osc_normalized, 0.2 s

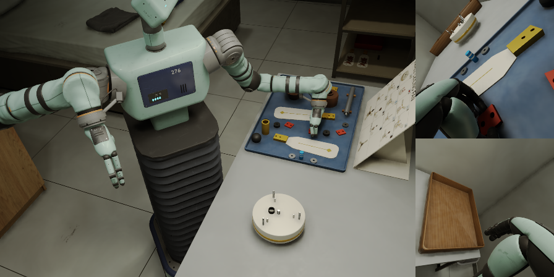R 470 -240 1282, 0 0 -100, 100 0 0, 81, tips 13 -10 103, 18 89 104, 3 90 105. L 153 551 804, 0 0 -100, -83 56 0, 18, tips 13 -14 91, 15 -51 92, 5 -37 63. Base. Camera 1167 -215 1938, -71 21 -67, 37 92 -10

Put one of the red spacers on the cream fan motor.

[0.000, 0.000, 0.000, 0.000, 0.000, 0.000, -1.00, 0.000, 0.000, 0.000, 0.000, 0.000, 0.000, 0.000, 0.000, 0.000, 0.001, 0.001, 0.036, 0.000, 0.000, 0.000, 0.99, 0.000, -0.022, -0.001, 0.007, 0.023, -0.010, 0.001, 0.001, -0.011, 0.000, 0.000, 0.000]
